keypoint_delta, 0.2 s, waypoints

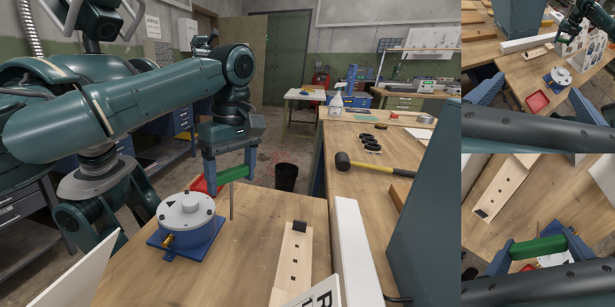R 2 219 365, 1 100 -1, -80 0 -60, 79. L -55 49 838, 33 50 -80, -90 -8 -42, 110. Base. Camera 443, 0 40 91, 100 0 0

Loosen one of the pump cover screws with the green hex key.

R472499543499501480495501523 L500500500 B500500500
